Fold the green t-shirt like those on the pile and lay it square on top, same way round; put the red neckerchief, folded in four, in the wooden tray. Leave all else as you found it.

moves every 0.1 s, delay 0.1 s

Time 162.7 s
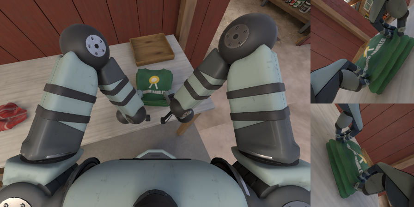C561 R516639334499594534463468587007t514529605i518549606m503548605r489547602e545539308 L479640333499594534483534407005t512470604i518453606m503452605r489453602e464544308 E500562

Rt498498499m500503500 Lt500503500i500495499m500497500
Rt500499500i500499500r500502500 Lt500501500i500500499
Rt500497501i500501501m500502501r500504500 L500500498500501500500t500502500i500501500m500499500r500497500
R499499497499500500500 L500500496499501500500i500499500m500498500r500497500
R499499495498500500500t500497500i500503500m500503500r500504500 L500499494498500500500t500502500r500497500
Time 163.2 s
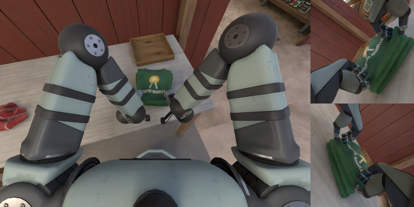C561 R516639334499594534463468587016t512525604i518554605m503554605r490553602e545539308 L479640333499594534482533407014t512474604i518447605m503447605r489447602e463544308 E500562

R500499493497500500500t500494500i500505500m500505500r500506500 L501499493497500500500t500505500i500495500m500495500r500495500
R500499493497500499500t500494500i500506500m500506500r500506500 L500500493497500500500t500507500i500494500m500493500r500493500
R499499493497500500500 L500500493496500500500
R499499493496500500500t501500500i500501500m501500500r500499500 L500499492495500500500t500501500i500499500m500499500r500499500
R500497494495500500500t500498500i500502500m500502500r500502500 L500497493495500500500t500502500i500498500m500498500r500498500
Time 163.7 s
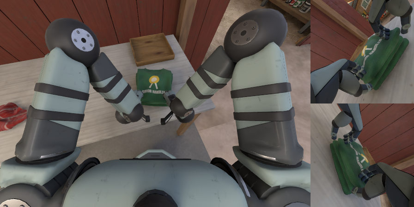C561 R516639331500596529462473589029t512519605i518560605m503560606r490561602e547537308 L479640330499596528483527405028t512481604i518440605m503440605r489439602e459542307 E500562

R500495495495500500500t500497500i500502500m500502500 L500495495496500500500t500503500i500497500m500497500r500497500
R500491495495500500500r500503500 L500492496495500501500m500497500r500497500
R500488496495500500500t500499500i500501500m500500499r500501500 L500489496495500500500t501502500i500499500m500499500r500499500
R499488498495500500500t500497500i500503500m500503500r500503500 L500487497495500500500t501504500i500497500m500497500r500497500
R499488499495500500500t500496500i500504500m500504500r500504500 L500488499495500500500i500497500m500497500r500497500
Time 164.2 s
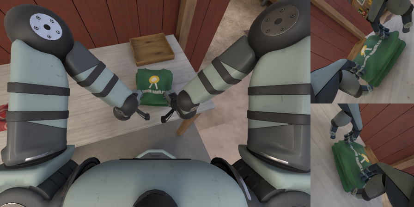C561 R516635329500598519462482591032t512517605i518562605m503562605r490562602e554532305 L479636328499598519483519403033t512483604i518438605m503438605r489437602e449536305 E500562

R500488500496500500500 L500489500495500500500t500503500
R500489500496500500500e516494493 L500489500496500500500
R499489500496500500500 L500489500496500500500i500499500
R500489501496500500500 L501489500496500500500
R500490501496500500500 L500489501496500500500
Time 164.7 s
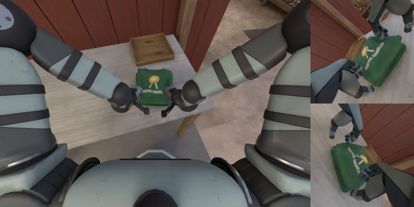C561 R516629329500599511462490592040t512513605i518566605m503566605r490566602e562526300 L479630328499599511482510402039t513487604i518435605m503435605r489434602e439529300 E500562

R500490501496500500500 L500490501496500500500
R500490502497500500500 L500490502496500500500
R500491502497500500500 L500491502497500500500
R499491502497500500500 L500492502497500500500
R500492502497500500500 L501492502497500500500
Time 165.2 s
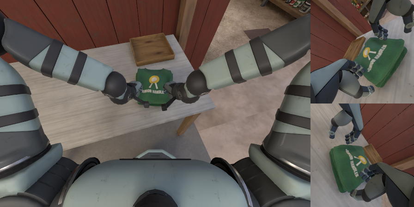C561 R516624330500600504462496593040t512513605i518566605m503566605r490566602e568523297 L479625329500600504482504402039t513487604i518434605m503435605r489434602e433526296 E500562

R500493503498500500500 L500493502498500500500
R503494503498501500500t501499500i500501500m500501500r500501500 L497493502498499500500t500502500i500498500m500498500r500498500
R513492503499504500500t501498500i500502500m500502500r500502500 L487491503499498500500t500503500m500497500r500497500
R522489504500506500500 L477489504500496500500i500498500
R526488504500507500500t500498500 L472488504500495500500
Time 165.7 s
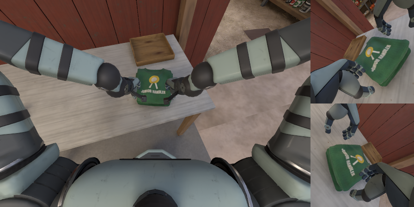C561 R520620332500600501466500594042t513512605i518567605m503567605r489567602e571521294 L476621331500600500484500401043t513488604i518433605m503433605r489432602e428524293 E500562

R527488504500508500500i500501500m500501500 L472487504500495500500
R527489505500508500500 L472487504500496500500e472503485
R527489506500508500500 L473488504500496500500e473504485
R527488506500508500500 L472488505500495500500e476504485
R526488505500507500500 L473488505500495500500
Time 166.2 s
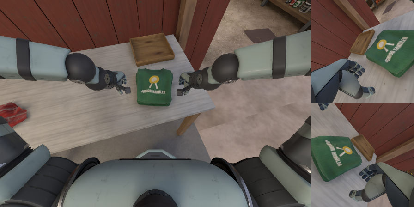C561 R535614336500600500480500598045t513511605i518568605m503568605r489568602e583519286 L461614334500600500493500400045t513489604i518432605m503432605r489432602e413524284 E500562

R526488505500507499500 L473488504500496500500
R527488505501508499500 L473487504500496501500
R527488505501508500500e517503487 L472487504501495501500
R524490504500507500500 L475489503501495500500
R514494502 L486493502
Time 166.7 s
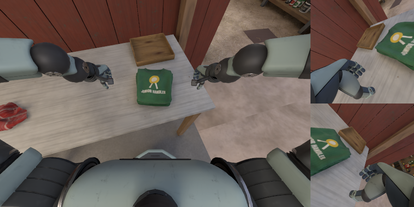C561 R549608339500600501494499600045t513511605i518568605m503568605r489568602e593519279 L445608336500600500502501400045t513489604i518432605m503432605r489432602e402526274 E500562

hold
hold
R500500499 L500500499
hold
hold
B500502500
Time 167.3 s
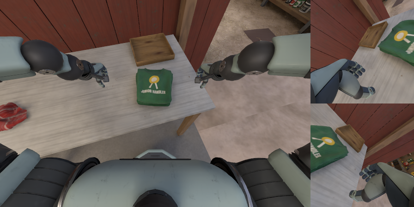C561 R551607340501600500496500600045t513511605i518568605m503568605r489568602e594519277 L443607337500600500503500400045t513489604i518432605m503432605r489432602e399527271 E500562

B500506501
B499512503
B499519505
B498525506
B498531507
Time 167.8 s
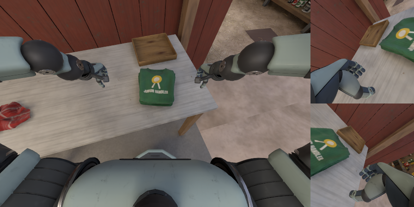C561 R551607340500600500496500600045t513511605i518568605m503568605r489568602e593519277 L443607337499600500503500400045t513489604i518432605m503432605r489432602e398527271 E500562

B498536508
B498541509
B497546510
B496550511
B496554512
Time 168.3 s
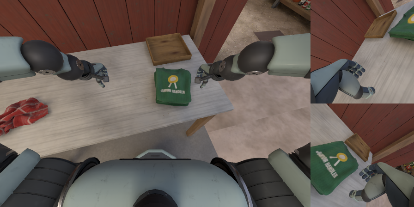C561 R551607340500600500496500600045t513511605i518568605m503568605r489568602e594519277 L443607337500600500503500400045t513489604i518432605m503432605r489432602e399527271 E500562

B496558513
B496562514
B496564515
R499499499 B495566515
B495567515
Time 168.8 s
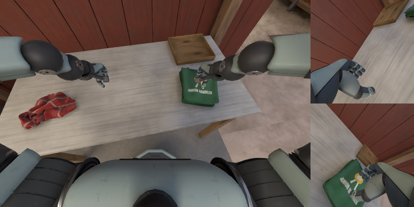C561 R551607340500600500496500600045t513511605i518568605m503568605r489568602e594519277 L443607337500600501503501400045t513489604i518432605m503432605r489432602e399527271 E500562

B495568515
B495568516
B495569516
B496569515
B496566515
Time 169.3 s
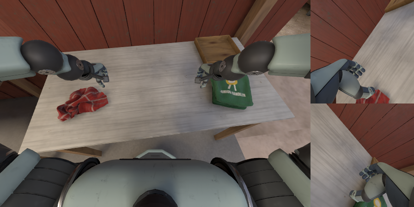C561 R551607340500600500496500600045t513511605i518568605m503568605r489568602e594519277 L443607337500600501503501400045t513489604i518432605m503432605r489432602e399527271 E500562

B495565515
B495563514
B496560513
B496556513
B496552512
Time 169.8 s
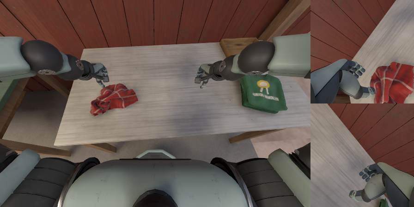C561 R552607340501600500496500600045t513511605i518568605m503568605r489568602e595519277 L443607337500600501503501400045t513489604i518432605m503432605r489432602e400527272 E500562

B497548511
B498544510
B498538509
B498533507
B498528506
